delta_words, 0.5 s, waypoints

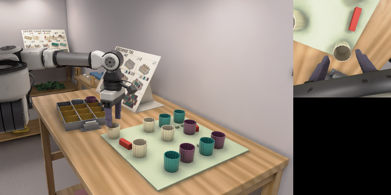R -114 386 865, 0 100 0, -33 0 -95, 64. Base. Camera 467, 1 32 95, 100 -3 0

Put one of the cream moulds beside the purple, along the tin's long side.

R left 1 down 25 tipaway 0 close 22 B500499500
